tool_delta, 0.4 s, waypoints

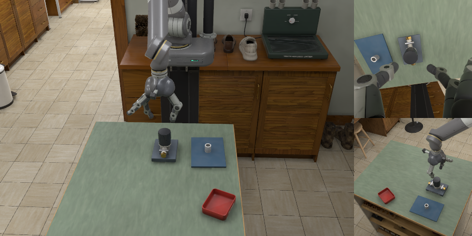R -78 808 1277, 0 100 0, -96 0 29, 68, tips 0 -47 176, 30 123 158, 0 44 178, -30 123 158. Camera 996, -1 54 84, 100 2 0

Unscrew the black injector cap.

R499496518501499541495t500502500i500501499m500499500r500501499
